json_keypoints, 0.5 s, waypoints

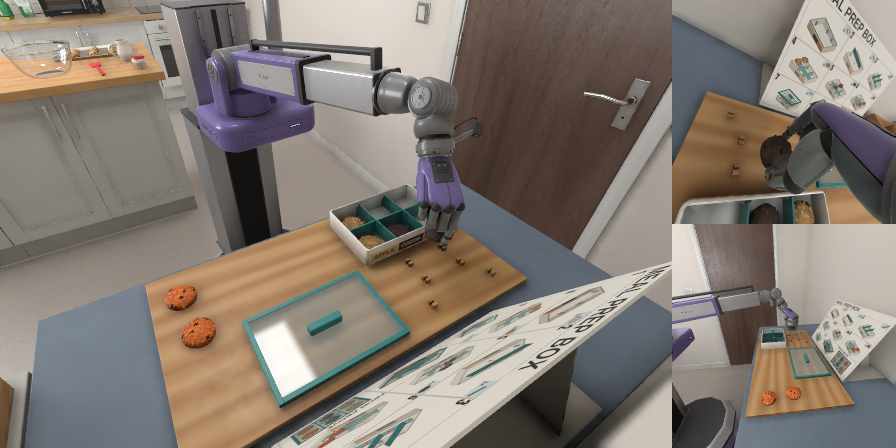R 814 25 99, -3 5 -100, 85 -53 -5, 25, tips 15 15 122, 15 77 123, 7 33 77, -8 30 70, -17 31 62. Base. Camera 1093 -429 511, -62 47 -63, 60 80 0
{"arm": {"points": [817.6, 19.0, 218.9, 795.2, 36.8, 100.2, 833.6, 12.8, 98.0], "thumb": [15.4, 14.6, 121.9], "index": [14.8, 76.7, 123.0], "middle": [6.9, 33.2, 77.4], "ring": [-8.3, 29.9, 70.0], "little": [-17.3, 30.6, 62.2]}, "base": [0.0, 0.0, 0.000]}

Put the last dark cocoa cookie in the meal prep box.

{"arm": {"points": [694.1, 13.2, 215.9, 679.5, 39.2, 98.7, 700.3, 16.6, 95.1], "thumb": [15.7, 19.5, 121.1], "index": [15.4, 70.0, 122.1], "middle": [6.8, 33.7, 77.0], "ring": [-8.4, 30.0, 67.0], "little": [-16.2, 30.7, 62.8]}, "base": [0.0, -0.1, 0.000]}
